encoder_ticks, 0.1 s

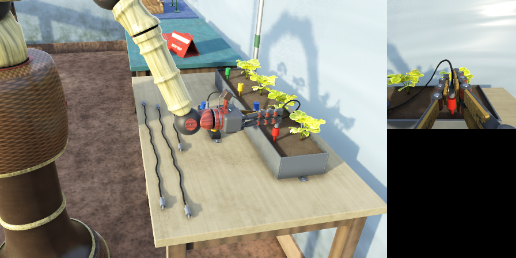R joints 51 63 27 64 145 67 14, 701 -586 172, 95 -32 -2, -32 -95 0, 10. Torso joints 361. Base. Camera -36 -1260 670, 47 73 -50, 84 -54 2
2624,2761,2359,2776,3700,2813,2209,10,361,0,0,2048

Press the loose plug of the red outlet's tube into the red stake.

2622,2770,2362,2778,3697,2797,2212,10,360,0,0,2048
